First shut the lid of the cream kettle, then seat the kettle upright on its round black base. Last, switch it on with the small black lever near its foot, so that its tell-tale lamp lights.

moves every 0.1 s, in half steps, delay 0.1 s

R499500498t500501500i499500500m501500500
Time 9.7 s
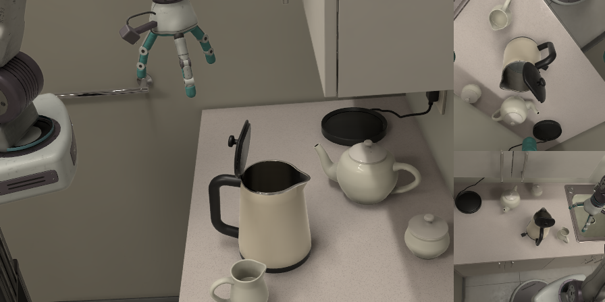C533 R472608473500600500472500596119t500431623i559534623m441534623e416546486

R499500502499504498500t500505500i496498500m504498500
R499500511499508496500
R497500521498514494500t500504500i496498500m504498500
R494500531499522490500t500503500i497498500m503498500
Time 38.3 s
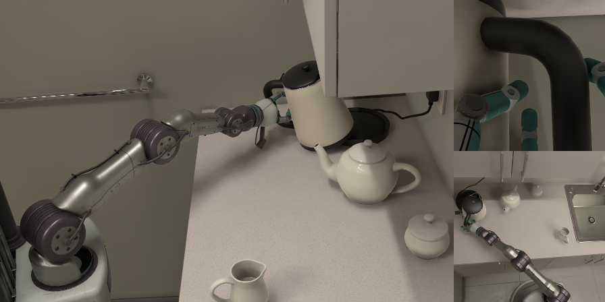C533 R525708616571525566447457573041t500492623i541524624m478513625e443681540

hold
R495494483502502501500m501499499
R489492468504504501500
R484488455506504500500
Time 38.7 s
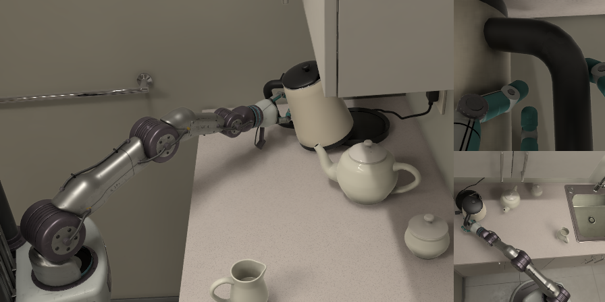C533 R524708614571525566448456573039t500492623i541524624m481511623e443676539

R483490451507506502500
R487492450508506506500i498499499
R490496453508506508500i497498499
R493498456509508510500i494497498
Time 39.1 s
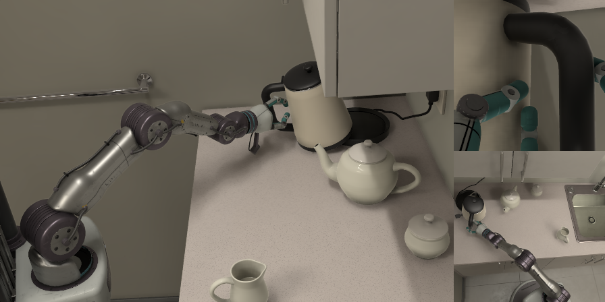C533 R521707605573524564453450573040t500492623i543525623m481511623e441666535

R496500462509508512500i493496499
R497500464509508512500i492495499
R499502465509508510500i493496501
R501502465509508510500i494496502
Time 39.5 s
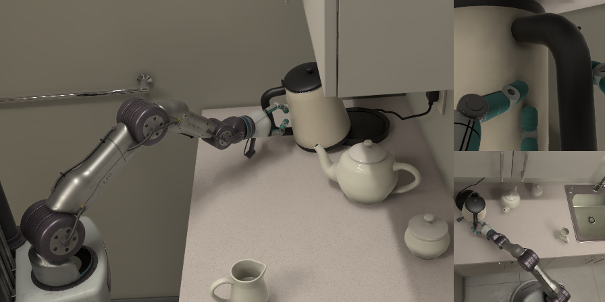C533 R520707598575525561461442571037t500492623i539522622m481511623e440662532

R505502465507508513500i496498504
R507502465507508513500i497498503
R509502464507508513500i499500502
R513500461507510511500i500500501
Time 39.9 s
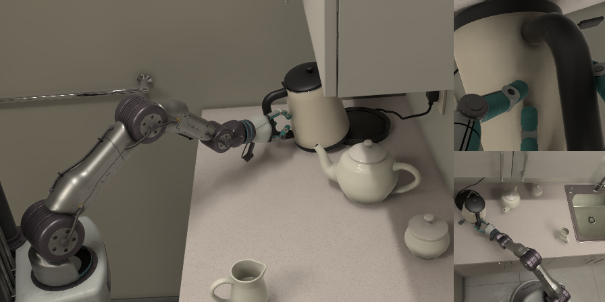C533 R521708591576528558471435570038t500492623i540523625m481511623e440659529

R515498457505510511500i500500498
R517496454503510510500i501501497
R520494451500510506500i503502496
R520494451497510505500i501501497
